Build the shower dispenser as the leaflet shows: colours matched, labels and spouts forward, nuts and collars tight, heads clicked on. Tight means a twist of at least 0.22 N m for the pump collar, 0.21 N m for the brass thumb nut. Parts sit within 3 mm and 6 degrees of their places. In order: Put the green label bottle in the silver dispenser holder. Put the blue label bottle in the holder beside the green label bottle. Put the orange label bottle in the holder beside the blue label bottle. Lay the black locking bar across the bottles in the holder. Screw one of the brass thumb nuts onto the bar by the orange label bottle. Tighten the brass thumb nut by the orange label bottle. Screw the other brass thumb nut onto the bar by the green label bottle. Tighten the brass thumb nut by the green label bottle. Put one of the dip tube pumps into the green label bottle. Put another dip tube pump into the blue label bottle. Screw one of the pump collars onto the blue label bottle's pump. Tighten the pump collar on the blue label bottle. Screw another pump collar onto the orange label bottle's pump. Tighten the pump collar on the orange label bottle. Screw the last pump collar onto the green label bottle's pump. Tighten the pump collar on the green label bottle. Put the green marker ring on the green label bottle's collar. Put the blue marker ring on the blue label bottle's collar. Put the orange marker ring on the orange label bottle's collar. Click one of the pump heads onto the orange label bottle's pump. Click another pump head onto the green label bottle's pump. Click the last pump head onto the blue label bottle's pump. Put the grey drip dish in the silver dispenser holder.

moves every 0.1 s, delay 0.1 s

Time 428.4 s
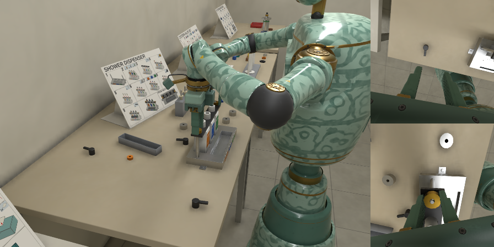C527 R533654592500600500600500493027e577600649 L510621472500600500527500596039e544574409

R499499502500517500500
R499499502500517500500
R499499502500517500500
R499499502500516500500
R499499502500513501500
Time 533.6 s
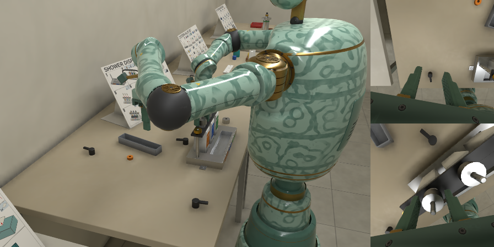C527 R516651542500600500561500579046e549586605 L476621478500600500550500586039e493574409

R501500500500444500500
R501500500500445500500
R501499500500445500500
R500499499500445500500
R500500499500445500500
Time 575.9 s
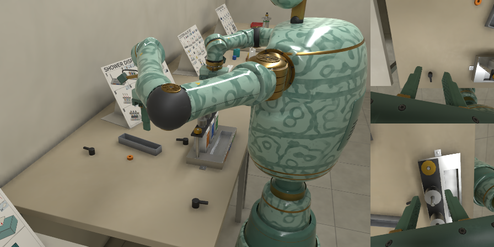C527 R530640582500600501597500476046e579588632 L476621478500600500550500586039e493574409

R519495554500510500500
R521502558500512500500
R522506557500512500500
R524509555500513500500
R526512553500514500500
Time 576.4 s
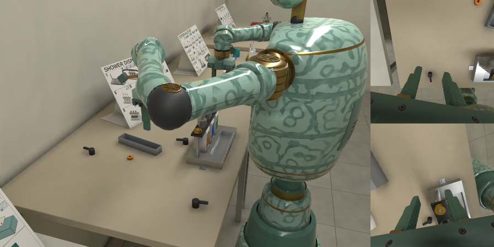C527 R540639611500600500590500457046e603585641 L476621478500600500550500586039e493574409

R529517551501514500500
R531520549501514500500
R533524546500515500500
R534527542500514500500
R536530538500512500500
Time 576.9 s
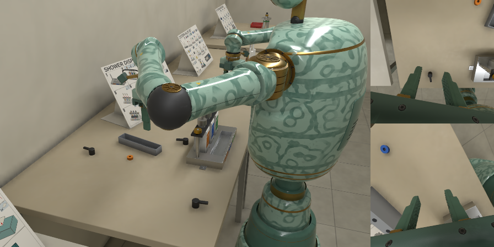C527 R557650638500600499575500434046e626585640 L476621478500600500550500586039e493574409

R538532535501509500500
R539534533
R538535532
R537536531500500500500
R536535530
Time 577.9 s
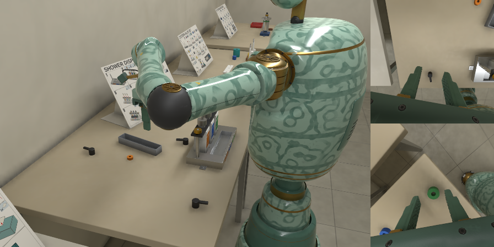C527 R589681666500600500568500427046e642587636 L476621478500600500550500586039e493574409

hold
R500500500
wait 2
R501502499
R501503499
R501504500
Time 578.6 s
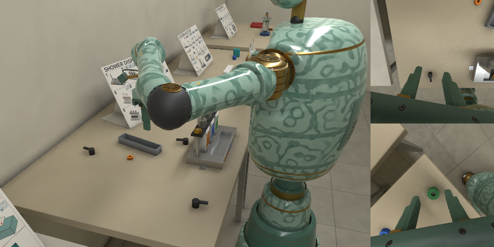C527 R589682666500600500568500427046e642587636 L476621478500600500550500586039e493574409

R501504500
R500504500
R500504500
R500505499
R500505499
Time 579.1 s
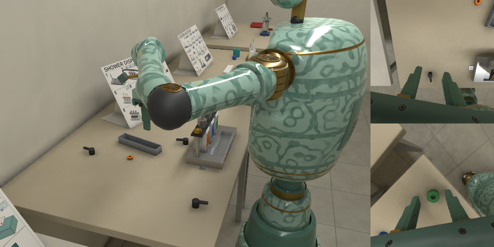C527 R589684666500600500568500427046e641588636 L476621478500600500550500586039e493574409

R500504500
R500503500
hold
hold
R501499500
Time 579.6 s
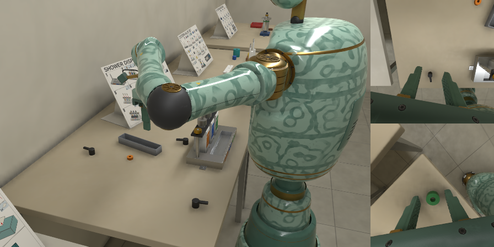C527 R589686666500600500568500427046e640589636 L476621478500600500550500586039e493574409

hold
R500500500500500500460
R500500500500501500460
R500499500500501500461
hold
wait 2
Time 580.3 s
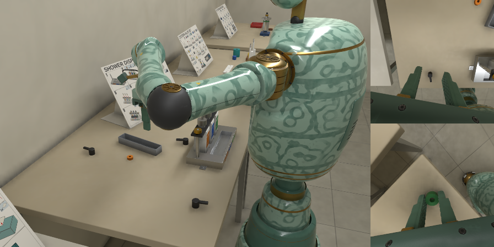C527 R589686666500600500568500426023e640589636 L476621478500600500550500586039e493574409

R495489495
R487477488
R475472478
R464473469e490497504
R458474465e483499506
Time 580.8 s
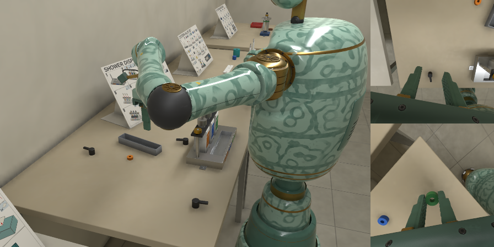C527 R581677659500600500568500426023e641587637 L476621478500600500550500586039e493574409

R457474464
R459475462
R460475460
R462475459
R464476457
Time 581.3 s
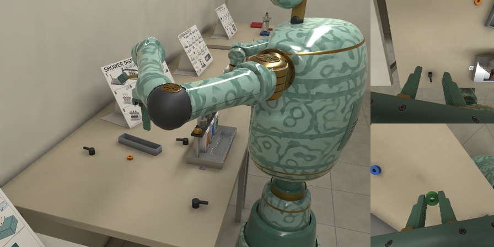C527 R558663638500600500568500426023e630588639 L476621478500600500550500586039e493574409

R467476455
R470475453
R473475451
R475475450e459497498
R477475449
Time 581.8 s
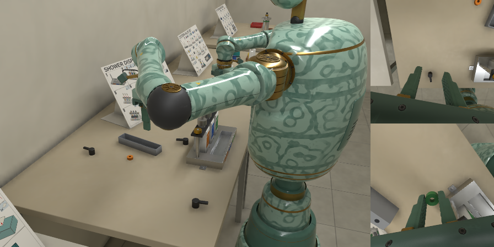C527 R542650613500600500567500426023e611590641 L476621478500600500550500586039e493574409

R479476447
R481477446
R483479448
R486485456
R489491467
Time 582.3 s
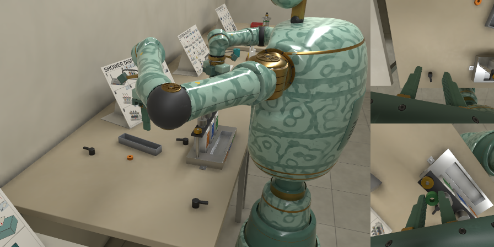C527 R531638585500600501568501426023e586588635 L476621478500600500550500586039e493574409

R493496479
R497499489
R499500496
hold
hold
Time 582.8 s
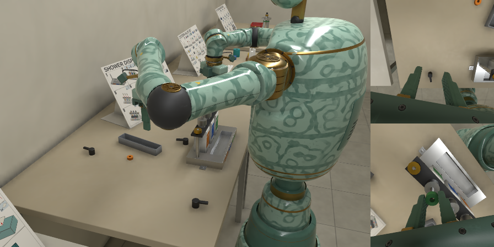C527 R528636577500600500568500426023e576588631 L476621478500600500550500586039e493574409

R500500500
R500501500
R499503500
R499504500
R500505500
R501505500
R501505500
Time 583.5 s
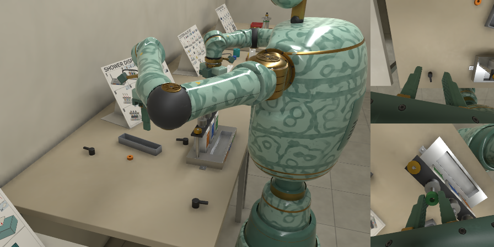C527 R528638577500600500568500426023e576589630 L476621478500600500550500586039e493574409

R501505500
R500505500
R500505500
R500505500
R500506500
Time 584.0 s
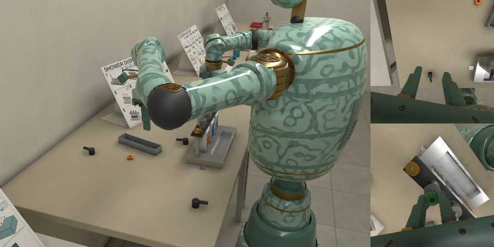C527 R528641577500600500568500426023e577591630 L476621478500600500550500586039e493574409

R500506500
R501505500
R501505500
R500505500
R500505500
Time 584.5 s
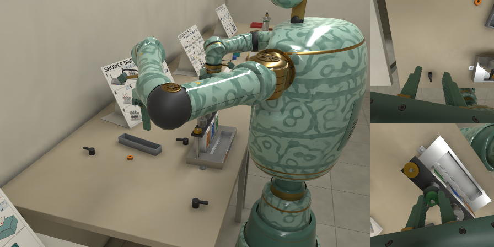C527 R528644577500600500568500426023e577593630 L476621478500600500550500586039e493574409

R500505499
R500505500
R500503500
R500500500
hold
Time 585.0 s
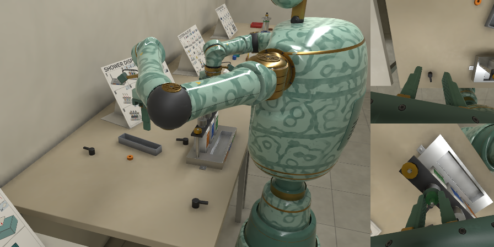C527 R528647577500600500568500426023e577594630 L476621478500600500550500586039e493574409

hold
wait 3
R501500500500500500514
hold
hold
hold
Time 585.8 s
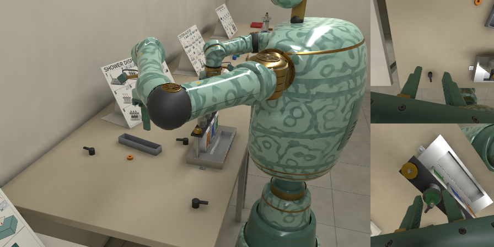C527 R528646577500600500568500426037e577594630 L476621478500600500550500586039e493574409

R500499500
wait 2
R501485500
R502471504
R506475524
R511488547500500500509
R514497560
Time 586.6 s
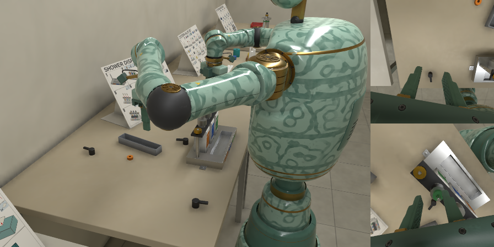C527 R529638584500600500568500426037e580589632 L475621478500600500550500586039e493574409

R514502561
R513506560
R513510560
R513515560
R513519558
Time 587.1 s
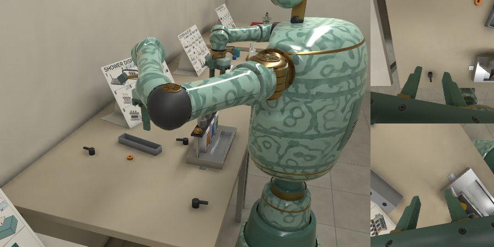C527 R536641617500600499568500426046e603585640 L476621478500600500550500586039e493574409

R513523557
R512527555
R512531553
R511534551
R511537550
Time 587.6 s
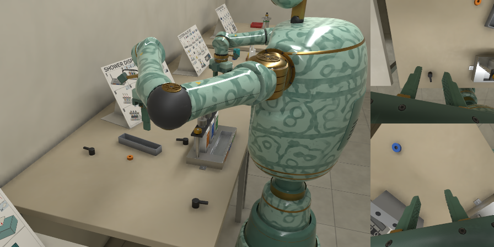C527 R543655647500600499568499426046e614588641 L476621478500600500550500586039e493574409

R510538549
R510539547
R509539545
R507536537501500501500
R505529526
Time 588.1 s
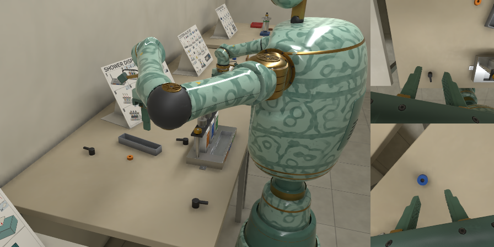C527 R549675673500600499568499426046e609596639 L476621478500600500550500586039e493574409

R502517512
R500506503
hold
hold
hold
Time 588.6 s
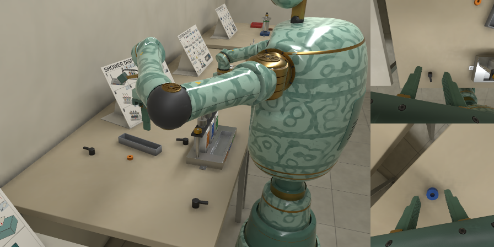C527 R550681678500600500568500426046e604600637 L476621478500600500550500586039e493574409

hold
R499500499
R498500499
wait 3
R501500500
R502501500
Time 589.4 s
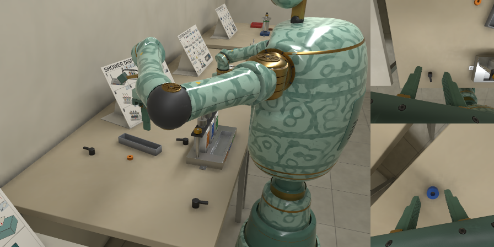C527 R549682678500600500568500426046e603600637 L476621478500600500550500586039e493574409

R502503500
R501505500
R500505500
R500505500
R500505500
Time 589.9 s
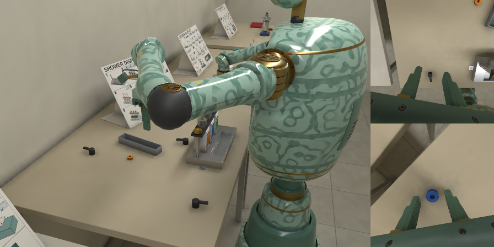C527 R550684678500600500568500426046e603601637 L476621478500600500550500586039e493574409

R501505500
R501504499
R500502499
hold
hold
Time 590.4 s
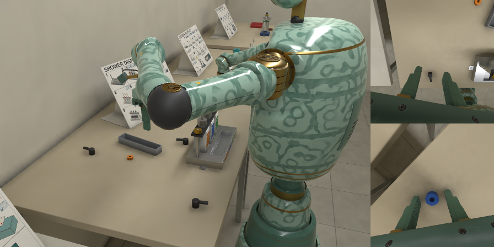C527 R550686678500600500568500426046e602602636 L476621478500600500550500586039e493574409

hold
hold
hold
R501499500
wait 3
R500500500500500500460
R500500500500500500460
R500499500500500500460
R501499500500500500490
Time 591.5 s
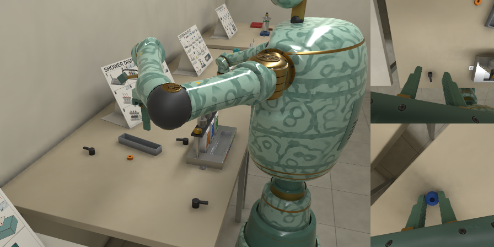C527 R550686678500600500568500426023e602602636 L476621478500600500550500586039e493574409

R501499500500500500490
R501500500500500500490
R500500500
hold
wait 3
R495489494
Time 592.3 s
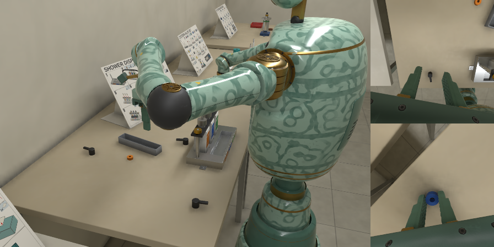C527 R550686678500600500568500426023e602602636 L476621478500600500550500586039e493574409

R489479486
R479475475
R470476465
R465478459
R464479458
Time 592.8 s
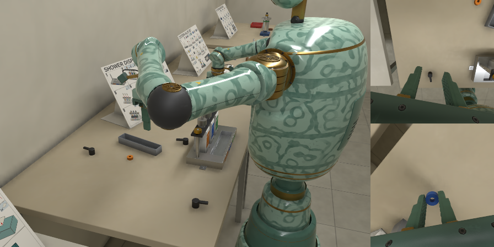C527 R539675666500600501568501426023e603598638 L476621478500600500550500586039e493574409

R465479457
R466479456e478491497
R469479455
R471478453
R476479451
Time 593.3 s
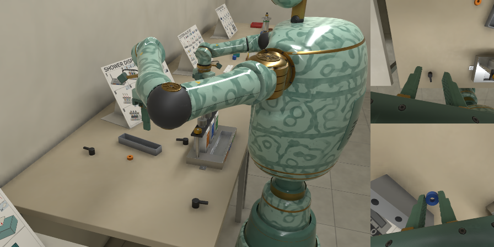C527 R521664642500600501568501426023e593594636 L476621478500600500550500586039e493573409

R480478449
R486478447
R490478446
R495479446
R499479445
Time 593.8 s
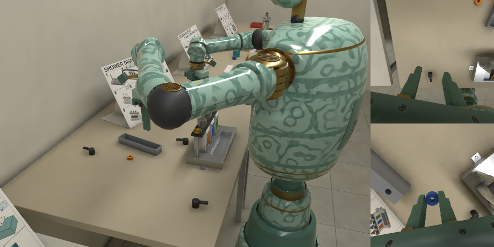C527 R512653614499600501568501426023e583591633 L476621478500600500550500586039e493574409

R505480445
R509480446
R512480446
R514481445499500499500
R514482445
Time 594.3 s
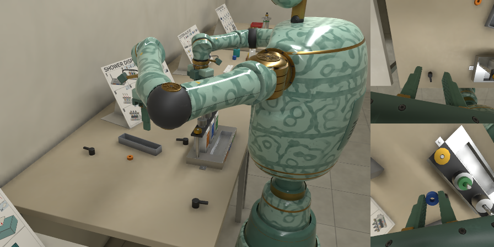C527 R516642584499600501567501426023e574589629 L476621478500600500550500586039e493574409

R514484447
R512489456
R509495468
R506498480
R503500489
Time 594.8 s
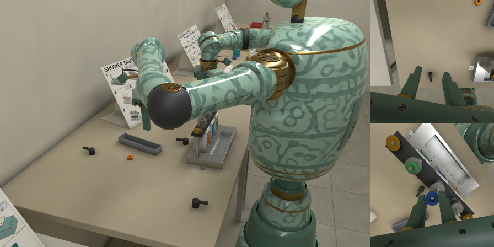C527 R522636561500600500567501426023e563588621 L476621478500600500550500586039e493574409

R501500496
R501500499
hold
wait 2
R499501500
R499502500
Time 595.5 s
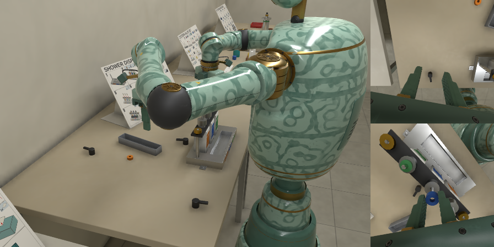C527 R523636560500600500567500426023e562589620 L476621478500600500550500586039e493574409

R499504500
R500505500
R501505500
R501505500
R500505500
